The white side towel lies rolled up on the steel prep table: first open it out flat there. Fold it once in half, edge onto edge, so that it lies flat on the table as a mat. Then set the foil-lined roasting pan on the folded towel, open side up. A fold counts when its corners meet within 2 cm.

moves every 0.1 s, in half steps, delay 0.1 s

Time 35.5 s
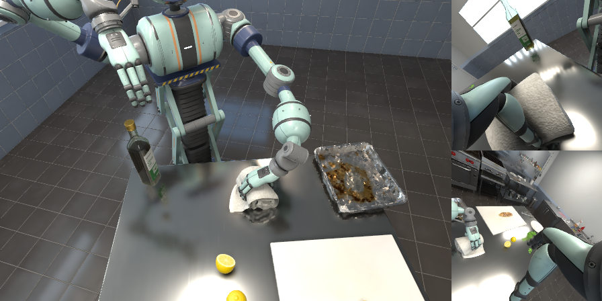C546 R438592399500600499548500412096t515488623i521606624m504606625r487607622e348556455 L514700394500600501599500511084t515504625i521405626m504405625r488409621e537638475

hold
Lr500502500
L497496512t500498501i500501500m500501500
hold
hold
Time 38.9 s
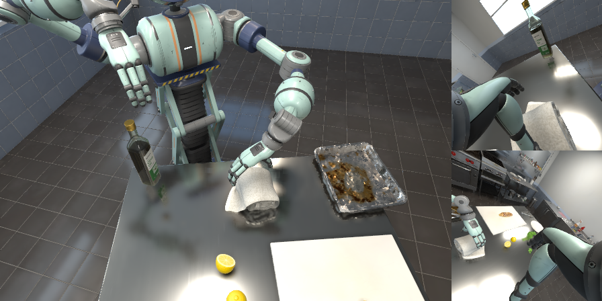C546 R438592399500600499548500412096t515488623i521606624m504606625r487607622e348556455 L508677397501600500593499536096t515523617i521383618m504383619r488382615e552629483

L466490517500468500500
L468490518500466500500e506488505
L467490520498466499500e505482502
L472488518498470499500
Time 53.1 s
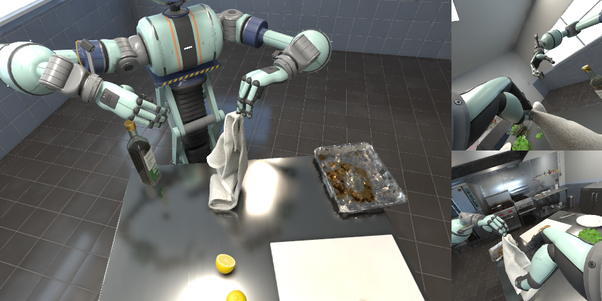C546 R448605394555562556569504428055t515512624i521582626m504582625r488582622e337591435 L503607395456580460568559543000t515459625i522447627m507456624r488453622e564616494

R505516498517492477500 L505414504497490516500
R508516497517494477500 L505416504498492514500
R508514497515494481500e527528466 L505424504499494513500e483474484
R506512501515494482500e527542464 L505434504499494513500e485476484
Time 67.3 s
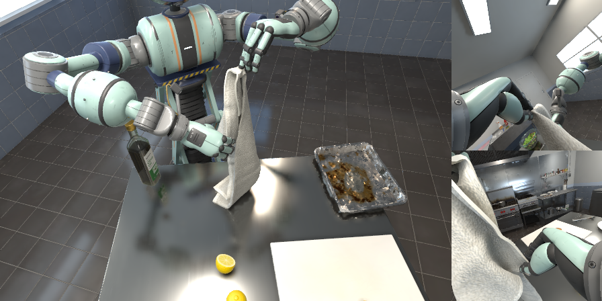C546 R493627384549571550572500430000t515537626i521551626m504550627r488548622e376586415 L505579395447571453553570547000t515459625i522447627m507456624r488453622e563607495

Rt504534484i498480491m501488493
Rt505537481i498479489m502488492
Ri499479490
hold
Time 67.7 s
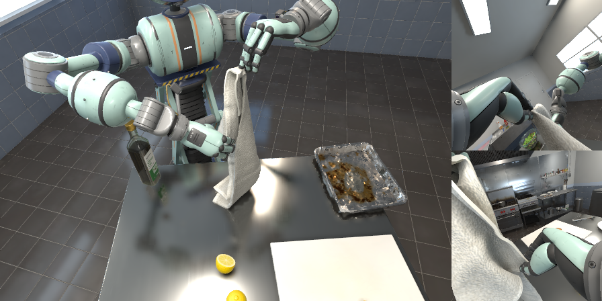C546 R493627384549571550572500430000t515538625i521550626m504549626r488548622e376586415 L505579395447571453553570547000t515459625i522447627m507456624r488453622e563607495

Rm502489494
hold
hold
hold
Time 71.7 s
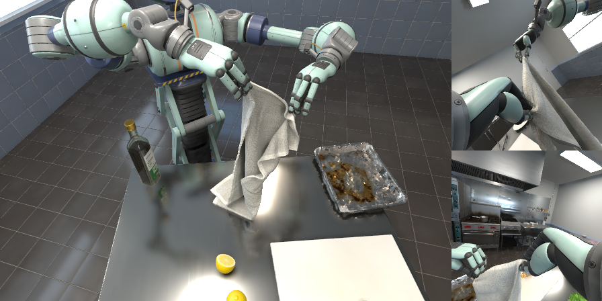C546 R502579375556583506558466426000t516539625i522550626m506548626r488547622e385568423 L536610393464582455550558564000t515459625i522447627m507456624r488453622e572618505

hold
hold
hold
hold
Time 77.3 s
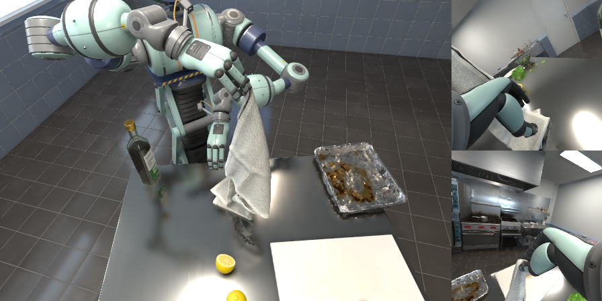C546 R502579375556583506558466426000t516539625i522550626m506548626r488547622e385568423 L479679412496597474513526596046t515484624i521422626m504423626r488423622e554647491

hold
hold
hold
hold
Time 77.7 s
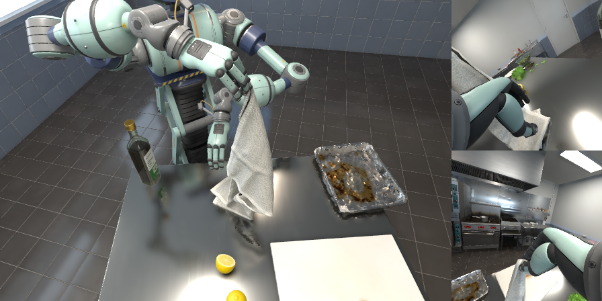C546 R502579375556583506558466426000t516539625i522550626m506548626r488547622e385568423 L479679412496597474513526596046t515484624i521422626m504423626r488423622e555647491

hold
hold
hold
hold
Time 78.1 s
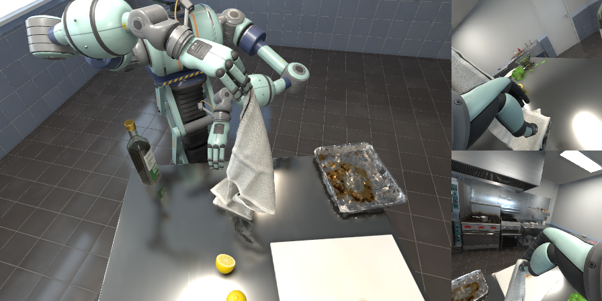C546 R502579375556583506558466426000t516539625i522550626m506548626r488547622e385568423 L479679412496596474513526596046t515484624i521422626m504423626r488423622e555647491

hold
hold
hold
hold
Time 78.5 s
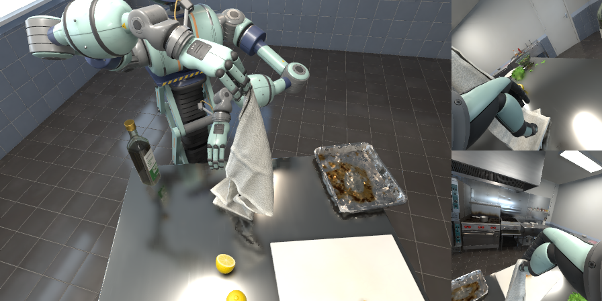C546 R502579375556583506558466426000t516539625i522550626m506548626r488547622e385568423 L479679412496596474513526596046t515484624i521422626m504423626r488423622e555647491

hold
hold
hold
hold
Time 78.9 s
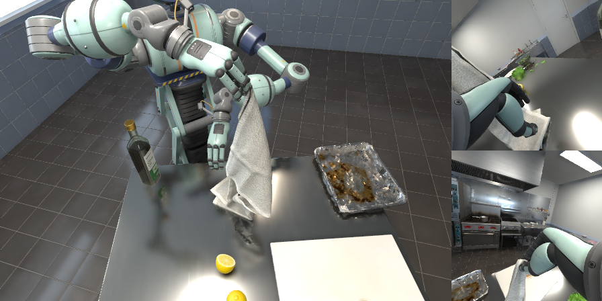C546 R502579375556583506558466426000t516539625i522550626m506548626r488547622e385568423 L479679412496597474513526596046t515484624i521422626m504423626r488423622e555647491

hold
hold
hold
hold
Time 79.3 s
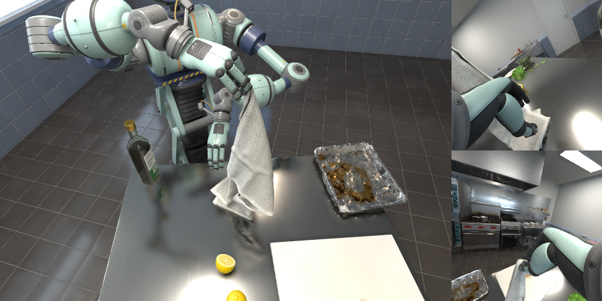C546 R502579375556583506558466426000t516539625i522550626m506548626r488547622e385568423 L479679412496596474513526596046t515484624i521422626m504423626r488423622e555647491

hold
hold
hold
hold
hold
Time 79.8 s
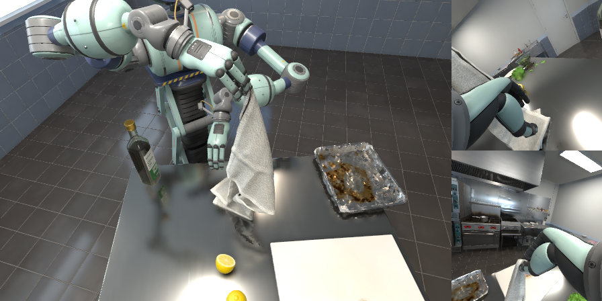C546 R502579375556583506558466426000t516539625i522550626m506548626r488547622e385568423 L479679412496596474513526596046t515484624i521422626m504423626r488423622e555647491

hold
hold
hold
hold
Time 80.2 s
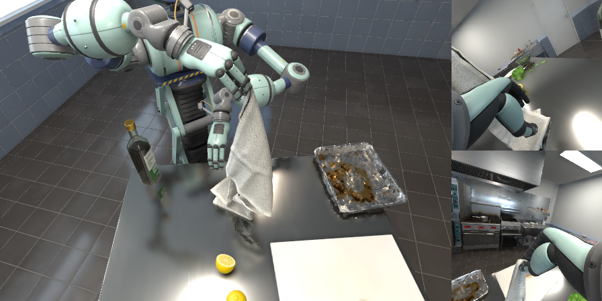C546 R502579375556583506558466426000t516539625i522550626m506548626r488547622e385568423 L479679412496596474513526596046t515484624i521422626m504423626r488423622e555647491

hold
hold
L500508496506514496500i500501500m500501500
L501520489510530493500
L501522487511536494500
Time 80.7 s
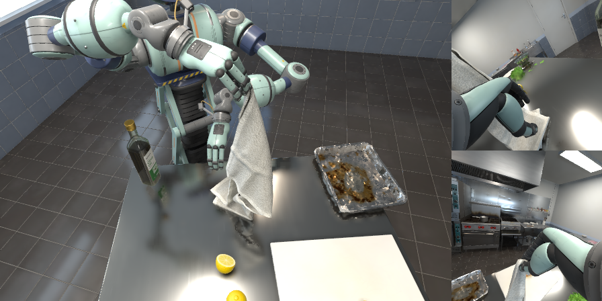C546 R502579375556583506558466426000t516539625i522550626m506548626r488547622e385568423 L479680411496597476518524595046t515484624i521423626m504423626r488423622e555646491

L500522487511536494500
L500524487511534494500e497468483
L500522487511534494500
L499522488511534494500
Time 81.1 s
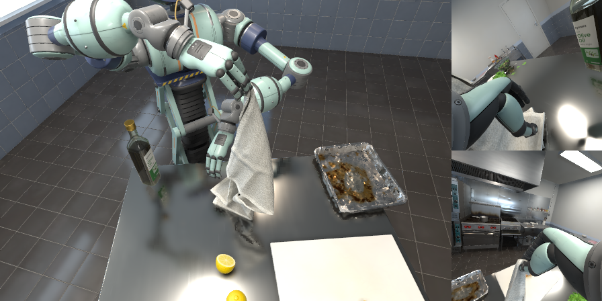C546 R502579375556583506558466426000t516539625i522550626m506548626r488547622e385568423 L479686408496599487547513587045t515484624i521423626m504424625r488423622e556638489

L499522488511534494500
L499522488511536494500
L499522488511534494500
L499528493509524495500
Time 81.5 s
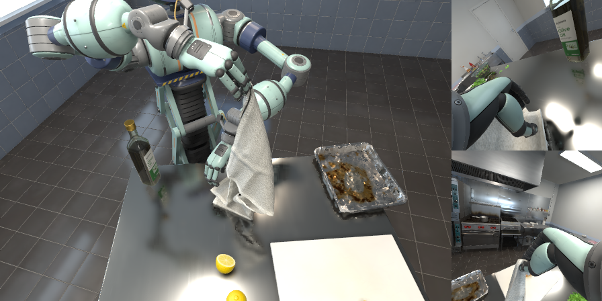C546 R502579375556583506558466426000t516539625i522550626m506548626r488547622e385568423 L480691404498600497569503573045t515484624i521423626m504424625r488423622e551635484

L498534499504516495500
L498538504
L500538504
L498524505500500500500
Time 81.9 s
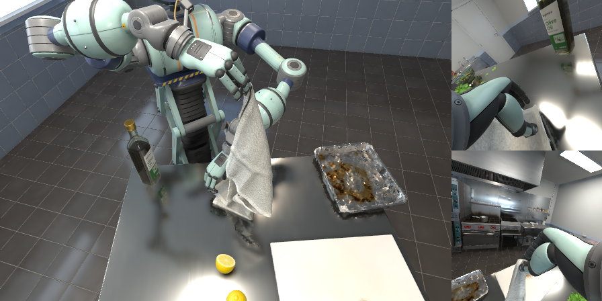C546 R502579375556583506558466426000t516539625i522550626m506548626r488547622e385568423 L480699403501600500576499565045t515484624i521423626m504424625r488423622e549639483

hold
hold
hold
hold
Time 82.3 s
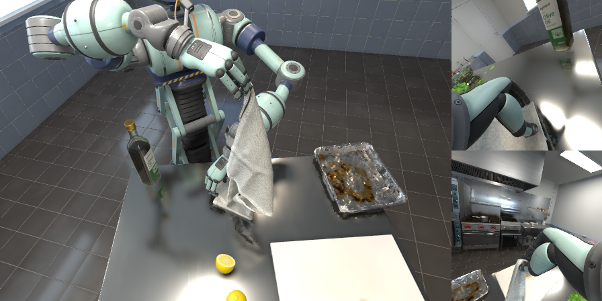C546 R502579375556583506558466426000t516539625i522550626m506548626r488547622e385568423 L480702403500600500576500565045t515484624i521423626m504424625r488423622e548640483

hold
L498496504
hold
hold
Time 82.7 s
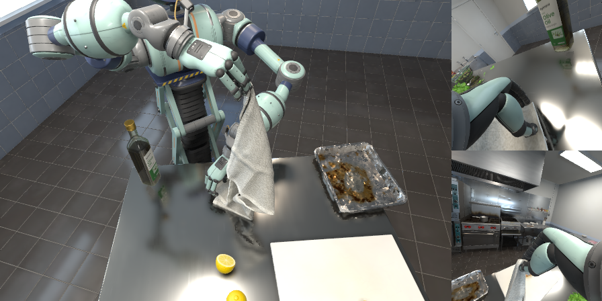C546 R502579375556583506558466426000t516539625i522550626m506548626r488547622e385568423 L480701403500600500576500565045t515484624i521423626m504424625r488423622e548640483

hold
hold
hold
hold
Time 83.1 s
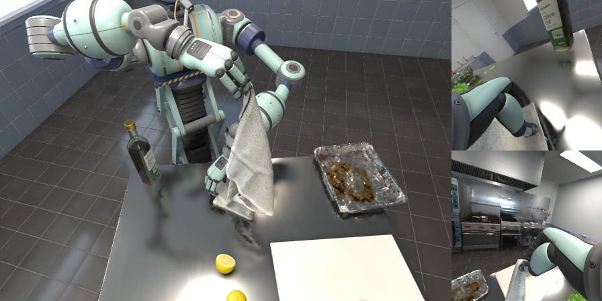C546 R502579375556583506558466426000t516539625i522550626m506548626r488547622e385568423 L480701403500600500576500565045t515484624i521423626m504424625r488423622e548640483

hold
hold
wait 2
L498504504
L497516503
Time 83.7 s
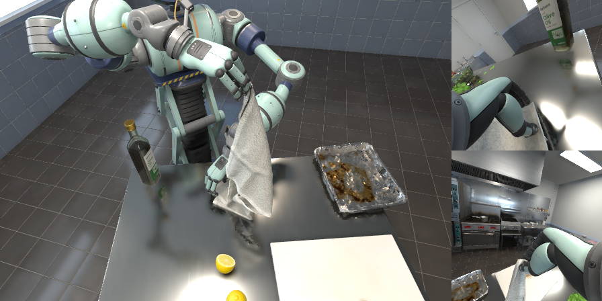C546 R502579375556583506558466426000t516539625i522550626m506548626r488547622e385568423 L480701403500600500576500565045t515484624i521423626m504424625r488423622e548640483

L495520502
L497514503
L498508504t500499500
hold
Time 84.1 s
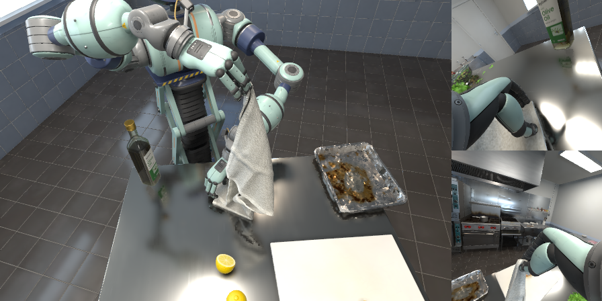C546 R502579375556583506558466426000t516539625i522550626m506548626r488547622e385568423 L479704403500600500576500565046t515484624i521423626m504424625r488423622e547641482

hold
Lt500498500m500499500
hold
Lm499499500
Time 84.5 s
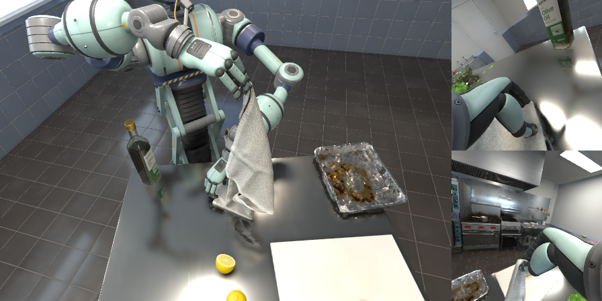C546 R502579375556583506558466426000t516539625i522550626m506548626r488547622e385568423 L479704403501600500576499565046t515484624i521423626m504424625r488423622e547641482

Lt500497500
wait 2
Li500501500
Lt500496500i500505500m501504500r500504500
Lt500495500i500506500m501505500r500505500
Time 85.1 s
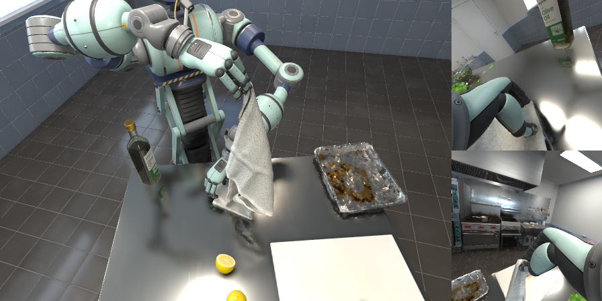C546 R502579375556583506558466426000t516539625i522550626m506548626r488547622e385568423 L479704403501600500576499565045t515483624i521423626m503423625r488423622e547641482

Li500506500m500505500r500505500
Lt501495500i500506500m500505500r500505500
L500504504t501495500i500506500m500505500r500505500
Li500506500m500505500r500505500
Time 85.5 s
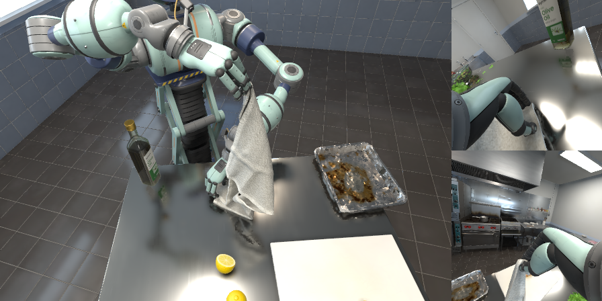C546 R502579375556583506558466426000t516539625i522550626m506548626r488547622e385568423 L479704403501600500576499565035t514481624i521431626m504430625r488429622e547641482

Lt500495500i500506500m500505500r500505500
L499506506t500495500i500506500m500505500r500505500
Lt500494500i500507500m500505500r500505500
Lt501494500i500507500m500505500r500505500
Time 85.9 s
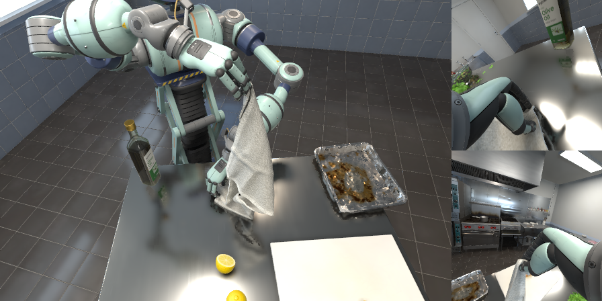C546 R502579375556583506558466426000t516539625i522550626m506548626r488547622e385568423 L479704403501600500576499565026t514478625i521438626m504435625r488434622e547641482

Lt501493500i500507500m500505500r500505500
Lt501493500i500507500m500505500r500505500
L500504504t501493500i500507499m500505500r500505500
Lt501493499i500508498m500505500r500505500
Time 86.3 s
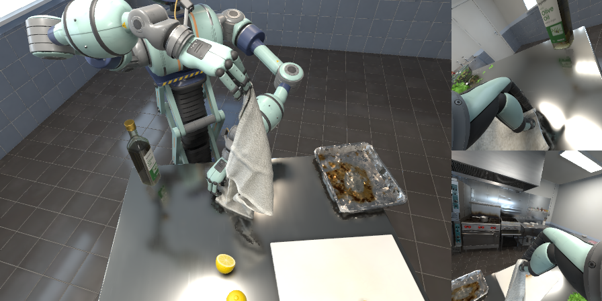C546 R502579375556583506558466426000t516539625i522550626m506548626r488547622e385568423 L479704403501600500576499565014t514473625i521446626m504442625r488440622e547641482

Lt501492499m500505500r500505500
L498506504t501496500m500505500r500506500
Lm500506500r500506500
Lt500497499m500506499r500506500
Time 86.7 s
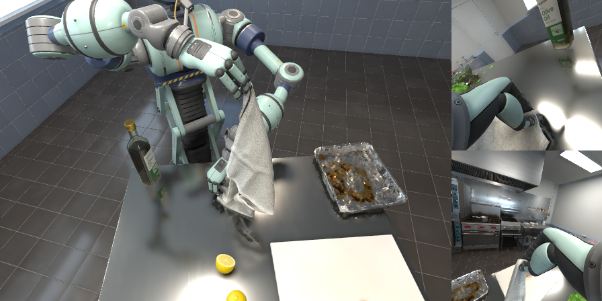C546 R502579375556583506558466426000t516539625i522550626m506548626r488547622e385568423 L479704403501600500576500565006t515470625i522451625m504447626r487446622e547641482

Lt501488497i499506498m500503498r500505499
Lt503474491i498513494m501506496
Lt504463485i497519491m501509495
Lt505462483i496520490m501510495
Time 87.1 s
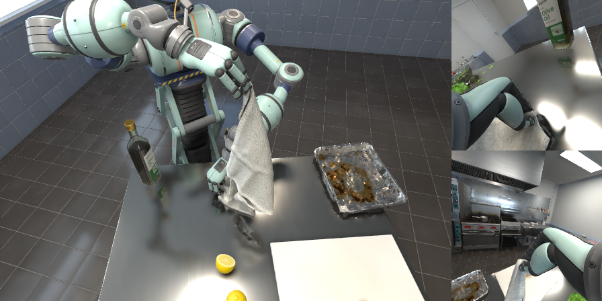C546 R502579375556583506558466426000t516539625i522550626m506548626r488547622e385568423 L479704403501600500576499565003t515469625i522452625m504449625r487451622e547641482

hold
L500504504t505463483
Lm500510494
hold
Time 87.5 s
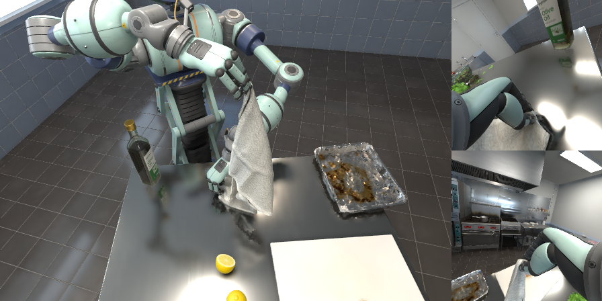C546 R502579375556583506558466426000t516539625i522550626m506548626r488547622e385568423 L479704403501600500576500565001t515467625i522452625m505450626r487452622e547641482

Lt505463483
Lm502510495
hold
hold
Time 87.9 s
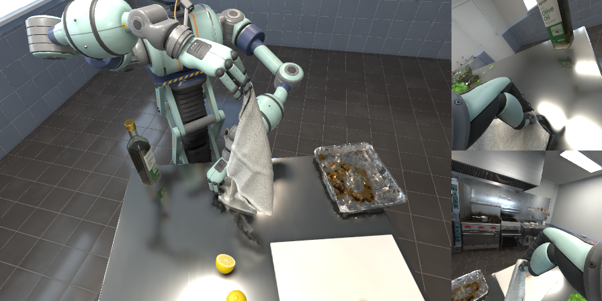C546 R502579375556583506558466426000t516539625i522550626m506548626r488547622e385568423 L479704403500600500576500565001t515467625i522452625m503451625r487452622e547641482

hold
hold
L500486509
L500468513
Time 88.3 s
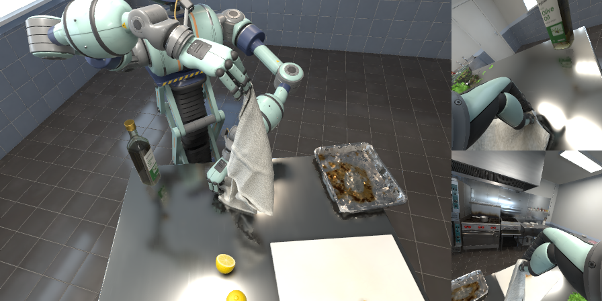C546 R502579375556583506558466426000t516539625i522550626m506548626r488547622e385568423 L479704403500600500576500565001t515467625i522452625m504450625r487452622e547641482

L502456514
L503454517
L513454524496496505500
L524456533491492509500
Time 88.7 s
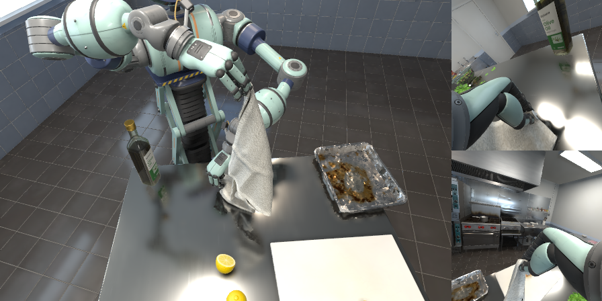C546 R502579375556583506558466426000t516539625i522550626m506548626r488547622e385568423 L480695406500600500576500566001t515467625i522452625m504450625r487452621e553637485

L534458537491490511500
L537460539491490511500e545494547
L536460541489492510500
L533462539491492511500t505463483
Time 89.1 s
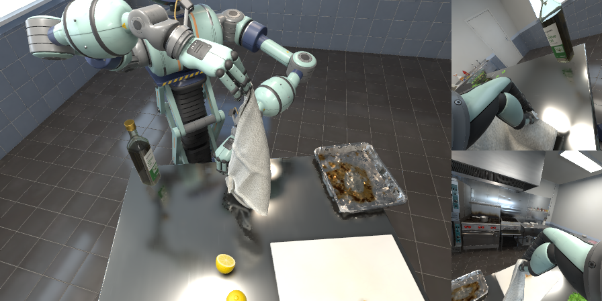C546 R502579375556583506558466426000t516539625i522550626m506548626r488547622e385568423 L488686413492599491570512570000t515466625i522452625m504450626r487452621e564635498

L520476524495494506500
hold
Lm501511494
L497500503
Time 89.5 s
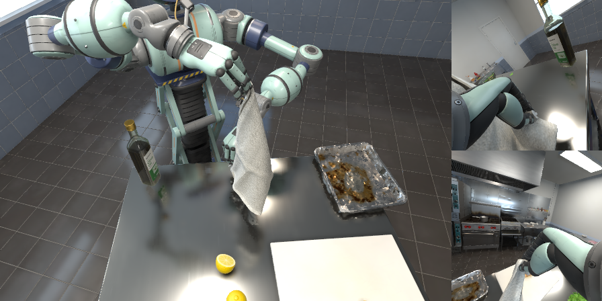C546 R502579375556583506558466426000t516539625i522550626m506548626r488547622e385568423 L492682417488598487567517572000t515466625i522451625m504450626r487452621e568635502

hold
hold
hold
hold
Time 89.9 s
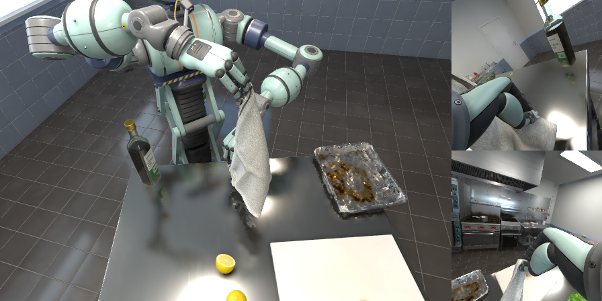C546 R502579375556583506558466426000t516539625i522550626m506548626r488547622e385568423 L492682416488599488567517572000t516466625i522451625m508450626r487452621e568635502

hold
hold
hold
hold
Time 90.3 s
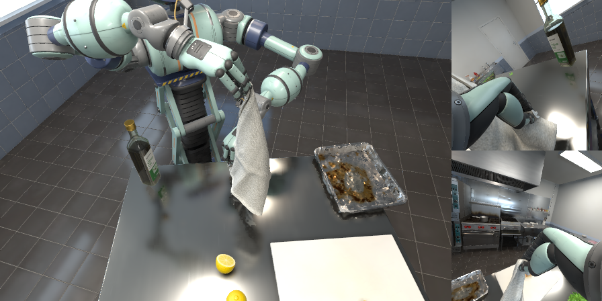C546 R502579375556583506558466426000t516539625i522550626m506548626r488547622e385568423 L492682416488599488567517572000t516466625i522451625m508450626r487452621e568635502

hold
hold
hold
hold
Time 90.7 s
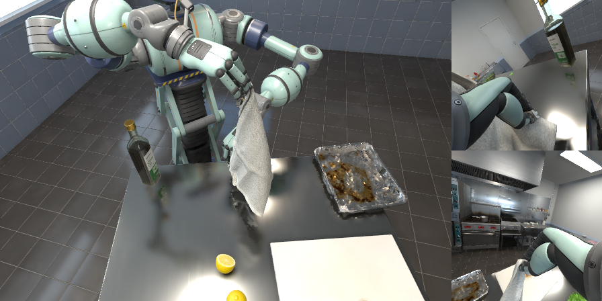C546 R502579375556583506558466426000t516539625i522550626m506548626r488547622e385568423 L492682416488599488567517572000t516466625i522451625m508450626r487452621e568635502

hold
hold
hold
hold
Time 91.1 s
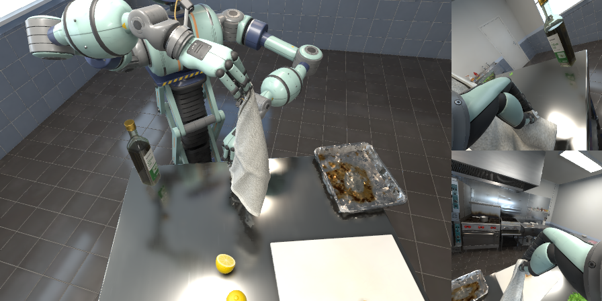C546 R502579375556583506558466426000t516539625i522550626m506548626r488547622e385568423 L492682416488599488567517572000t516466625i522451625m508450626r487452621e568635502

hold
hold
hold
hold
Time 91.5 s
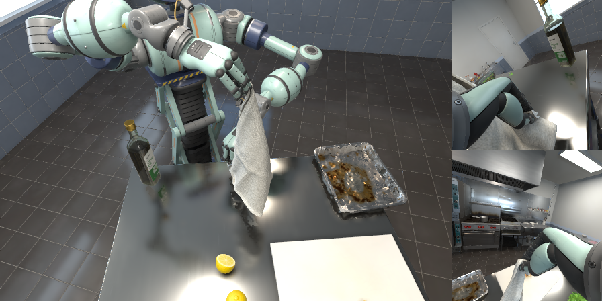C546 R502579375556583506558466426000t516539625i522550626m506548626r488547622e385568423 L492682416488599488567517572000t516466625i522451625m508450626r487452621e568635502

hold
hold
hold
hold
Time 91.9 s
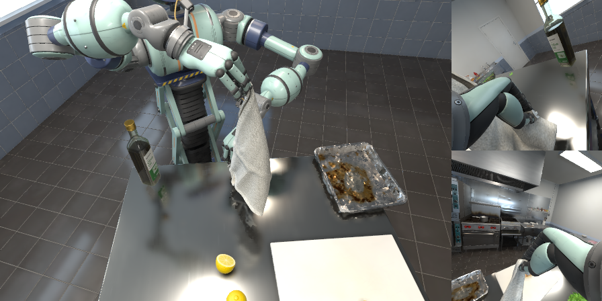C546 R502579375556583506558466426000t516539625i522550626m506548626r488547622e385568423 L492682416488599488567517572000t516466625i522451625m508450626r487452621e568635502

hold
hold
hold
hold
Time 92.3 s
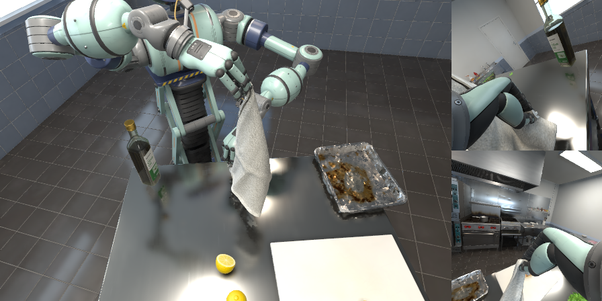C546 R502579375556583506558466426000t516539625i522550626m506548626r488547622e385568423 L492682416488599488567517572000t516466625i522451625m508450626r487452621e568635502

hold
hold
hold
hold
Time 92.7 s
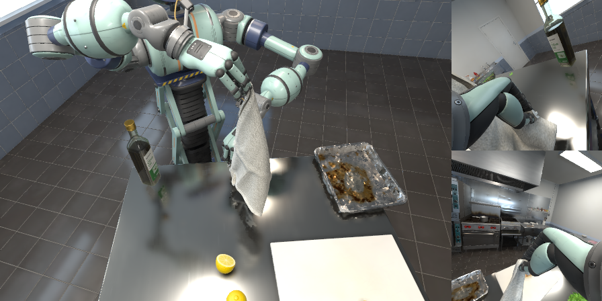C546 R502579375556583506558466426000t516539625i522550626m506548626r488547622e385568423 L492682416488599488567517572000t516466625i522451625m508450626r487452621e568635502

hold
hold
hold
hold
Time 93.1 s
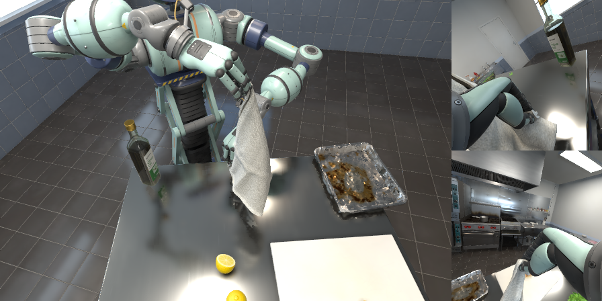C546 R502579375556583506558466426000t516539625i522550626m506548626r488547622e385568423 L492682416488599488567517572000t516466625i522451625m508450626r487452621e568635502

hold
hold
hold
hold
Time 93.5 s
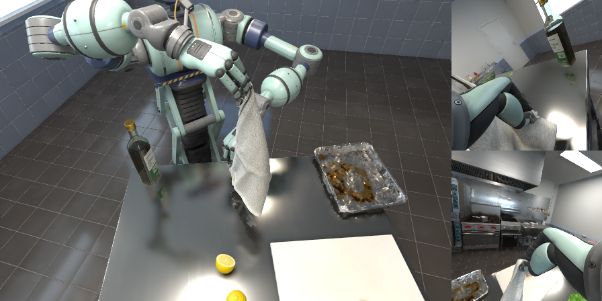C546 R502579375556583506558466426000t516539625i522550626m506548626r488547622e385568423 L492682416488599488567517572000t516466625i522451625m508450626r487452621e568635502

R473500516502500505500 L522472510498506499500
R447502529507502510500 L544444514496512498500
R437502533508504510500 L552430515496512498500
R439502534506504511500 L552430517497512497500
